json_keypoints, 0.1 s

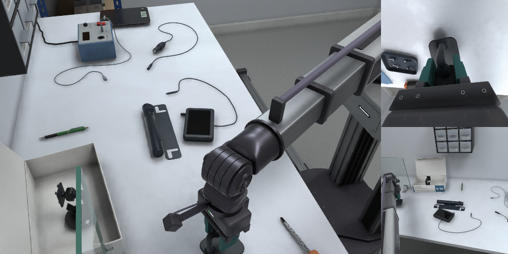R 620 361 84, 0 0 -100, 33 -94 0, 36. Camera 768 732 709, -17 -73 -66, -97 23 0
{"arm": {"points": [619.9, 360.9, 203.9, 610.6, 386.7, 83.8, 629.1, 334.3, 84.0]}}

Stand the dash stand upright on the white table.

{"arm": {"points": [619.9, 360.8, 229.6, 616.4, 370.5, 109.5, 623.5, 350.4, 109.6]}}
